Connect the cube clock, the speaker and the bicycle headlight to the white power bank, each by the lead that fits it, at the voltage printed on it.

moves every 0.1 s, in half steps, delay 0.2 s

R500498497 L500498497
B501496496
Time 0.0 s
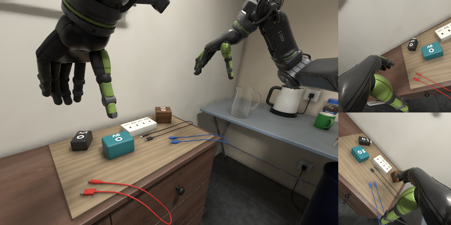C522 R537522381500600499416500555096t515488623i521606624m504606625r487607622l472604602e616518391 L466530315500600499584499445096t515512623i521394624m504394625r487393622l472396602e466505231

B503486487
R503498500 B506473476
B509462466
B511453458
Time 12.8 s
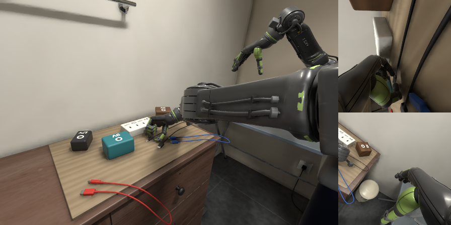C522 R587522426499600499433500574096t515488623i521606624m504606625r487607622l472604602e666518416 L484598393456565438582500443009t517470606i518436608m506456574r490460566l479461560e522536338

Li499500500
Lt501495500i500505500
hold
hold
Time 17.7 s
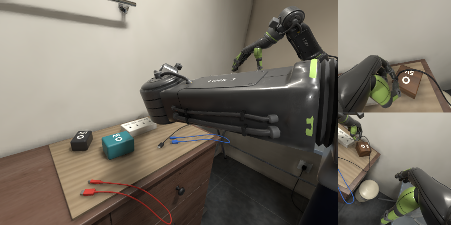C522 R587522426499600499433500574096t515488623i521606624m504606625r487607622l472604602e666518416 L494569436530587540581498442000t518466607i519446608m506455562r490457555l478458551e500530325

L503512518517500487500t501489494i502511492
L502516509512498493500
L501512502
L500508497502500499500
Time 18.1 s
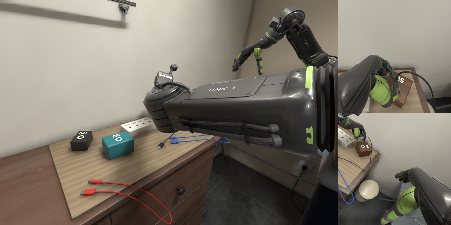C522 R587522426499600499433500574096t515488623i521606624m504606625r487607622l472604602e666518416 L496570442540576552581498441000t518466607i520446608m506455562r490457555l478458551e502534325

hold
hold
hold
L500500497
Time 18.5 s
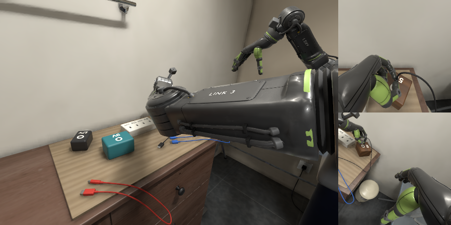C522 R587522426499600499433500574096t515488623i521606624m504606625r487607622l472604602e666518416 L496572443541574554581498442000t518466607i521446608m506455562r490457555l478458551e503535325

L500502497497500500500
L500506497
L499506496494500499500
L499506496
L500502497497500500500
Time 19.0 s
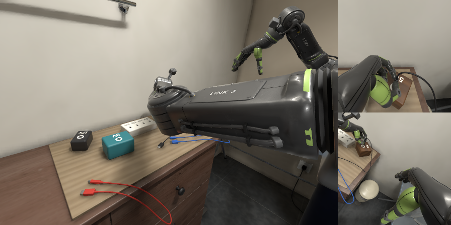C522 R587522426499600499433500574096t515488623i521606624m504606625r487607622l472604602e666518416 L496574443541575553581497442000t518466607i521446608m506455562r490457555l478458551e504535326

hold
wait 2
L499500496
hold
L499502496
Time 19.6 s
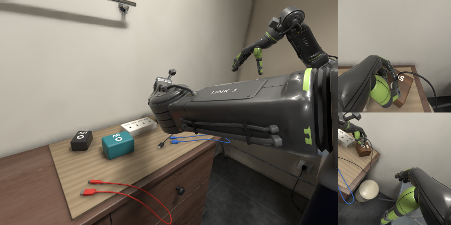C522 R587522426499600499433500574096t515488623i521606624m504606625r487607622l472604602e666518416 L496575443541576551581495442000t518466607i521446608m506455562r490457555l478458551e505535327

L500504497
L502504496
L502504496
hold
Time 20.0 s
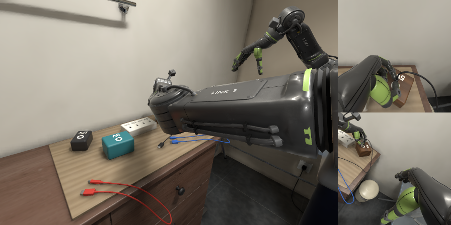C522 R587522426499600499433500574096t515488623i521606624m504606625r487607622l472604602e666518416 L496576443541576551581495442000t518466607i521446608m506455562r490457555l478458551e505535327

Lt502487493i501513491
Lt503485491i502515489
Lt503482489i503517487
Lt503480487i504518486
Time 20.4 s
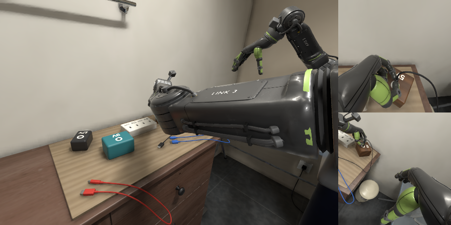C522 R587522426499600499433500574096t515488623i521606624m504606625r487607622l472604602e666518416 L496576443541576551581495442000t518466607i520446608m506455562r490457555l478458551e505535327

Lt503478486i505519485
Lt503476483i505521482
L499502496
L499504496
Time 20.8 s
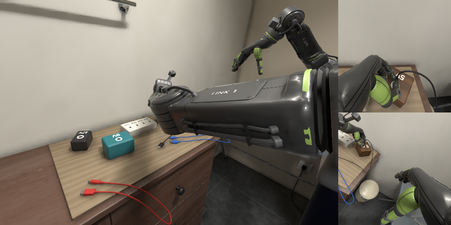C522 R587522426499600499433500574096t515488623i521606624m504606625r487607622l472604602e666518416 L496576443541576551581495442000t519466607i519446608m506455562r490457555l478458551e505535327

L500508497i505522482
L500512497
L499514496
L499512496
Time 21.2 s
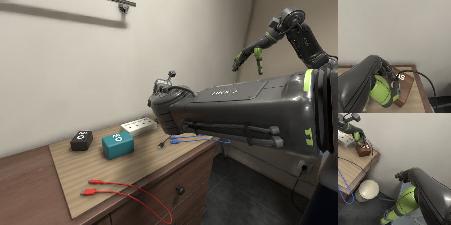C522 R587522426499600499433500574096t515488623i521606624m504606625r487607622l472604602e666518416 L496577443541576551581495442000t519466607i519446608m506455562r490457555l478458551e506535327

L499512496
hold
hold
L500508497t501482489i504516489
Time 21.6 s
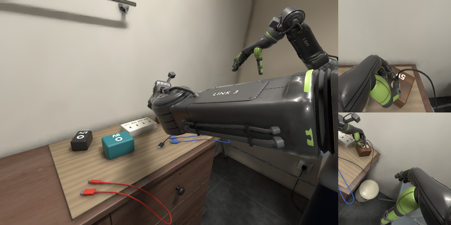C522 R587522426499600499433500574096t515488623i521606624m504606625r487607622l472604602e666518416 L495578443541575551581496442000t520466607i519446608m506455562r490457555l478458551e506536328

L500504497t500494497i501505497
L499500496t500501500i500499500
L499498496t500504500i500497500
L500496497t500506500i499493500m500500501
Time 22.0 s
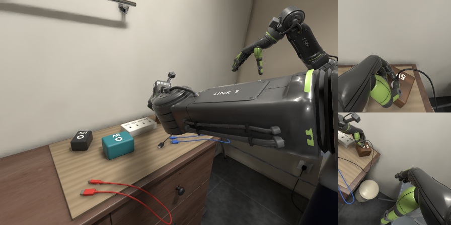C522 R587522426499600499433500574096t515488623i521606624m504606625r487607622l472604602e666518416 L495578443541576551581495442000t520466607i519446608m506455562r490457555l478458551e506536328

L500494497t499505500i499493500m500501505r500501502l500500503
L503486498t498500499m500502507r500502506l500501503
L503478498t498494499i501504500m500501510r500503510l501503508
L504476499i500505500
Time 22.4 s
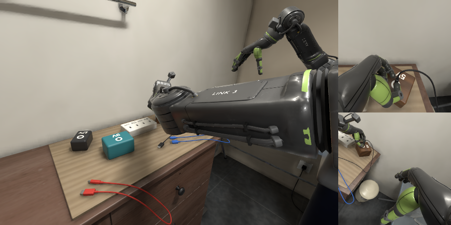C522 R587522427499600499433500574096t515488623i521606624m504606625r487607622l472604602e666518416 L495578443541576551581495442009t520472607i518440608m506456564r490457556l478458552e506536328

L504478499i500505500
L504484499t499497500i500505500
Lt500498500i501505500
Lt500497500
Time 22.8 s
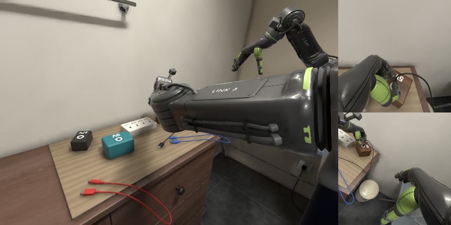C522 R587522426499600499433500574096t515488623i521606624m504606625r487607622l472604602e666518416 L496574443541576551581495442001t518466606i519444608m506457574r490460566l479461559e505534328

Lt500501500i500501500
L502498496t501496498i501505497m500500499r500499499l500499499
L502500496t501492496i502509495m500500497r500500497l500500498
L501506494t501489494i502511493l501500497
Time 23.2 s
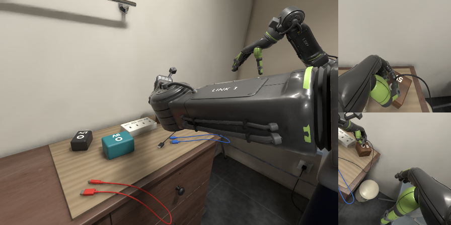C522 R587522426499600499433500574096t515488623i521606624m504606625r487607622l472604602e666518416 L496573444541576551581495442000t518465607i519447608m506457574r490460566l479461560e505533328

L502510493t501489494m500500497r500500497l501500497
L502516493m500500497r500500497
L501524494i501511493m500500497r500500497l500500498
L498528494m500500497r500500497l500500498
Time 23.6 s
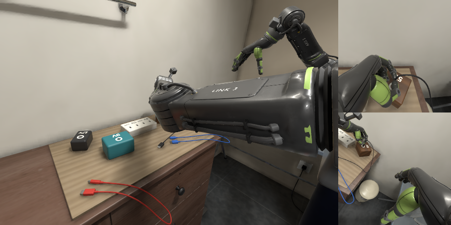C522 R587522426499600499433500574096t515488623i521606624m504606625r487607622l472604602e666518416 L497573443541575551581496442000t517464606i520448608m506457571r490460563l479461557e505534327

L495528494m500500497l500500498
Lm500500497r500499497l500499498
hold
Lm500499497l500499498
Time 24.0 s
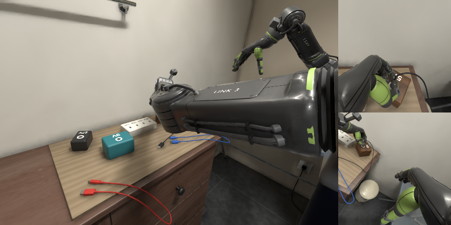C522 R587522426499600499433500574096t515488623i521606624m504606625r487607622l472604602e666518416 L497575444541575552581496441000t517463604i519449607m507457567r490460559l479461554e506535328

Lr499499499
Lt501490497i502509495
Lt501494499i501504497m500500502r500500501l500500501
L497512492t500503501i499493500m500500505r500499504l501501503
L498508494t500508502i498485501m500501509r500501505l500501506
